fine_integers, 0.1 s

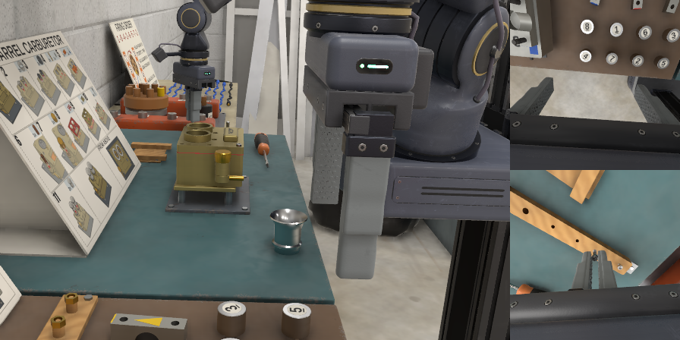R 431 -375 849, 0 0 -100, 60 -80 0, 8. L 260 587 989, 0 0 -100, 0 -100 0, 110. Base. Camera 331 936 1128, -4 -95 -30, -100 3 5
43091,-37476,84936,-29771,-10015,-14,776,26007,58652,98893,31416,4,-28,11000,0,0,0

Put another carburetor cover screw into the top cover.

44113,-35128,85678,-28892,-12319,4,40,26011,58667,98885,31417,2,-29,11000,-3,15,0
